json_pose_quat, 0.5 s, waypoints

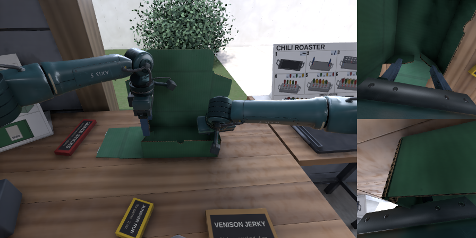R 581 -127 28, 56 -10 -82, -2 99 -14, 22. L 557 102 84, 0 0 -100, -100 -2 0, 73. Base. Camera 111 0 447, 79 0 -61, 0 -100 0
{"right": {"position": [0.581, -0.127, 0.028], "rotation": [0.291, -0.030, 0.954, -0.063], "gripper": 0.022}, "left": {"position": [0.557, 0.102, 0.084], "rotation": [0.000, -0.715, 0.699, -0.002], "gripper": 0.073}, "base": [0.000, 0.000, 0.000]}

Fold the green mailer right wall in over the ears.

{"right": {"position": [0.584, -0.129, 0.026], "rotation": [0.301, -0.027, 0.951, -0.069], "gripper": 0.018}, "left": {"position": [0.557, 0.103, 0.071], "rotation": [0.002, -0.714, 0.700, 0.002], "gripper": 0.074}}
